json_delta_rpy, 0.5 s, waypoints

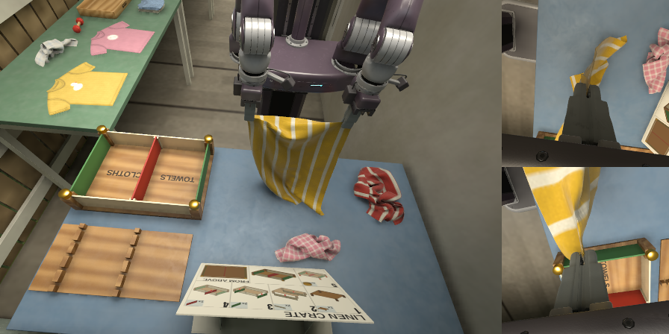R 383 -161 1171, -1 -1 -100, 100 -1 -1, 3. L 379 124 1172, 0 0 -100, 100 0 0, 2. Base. Camera 877 -158 1644, -56 2 -83, -6 100 6

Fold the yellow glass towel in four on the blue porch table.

{"right": {"position": {"x": -0.1, "y": -0.5, "z": 35.7}, "grip": 0.06}, "left": {"position": {"x": -0.2, "y": -0.5, "z": 35.8}, "rotation": {"roll": 0.0, "pitch": 0.0, "yaw": -0.1}, "grip": 0.00}, "base": {"forward": -0.1, "left": -0.2, "turn_left": 0.0}}
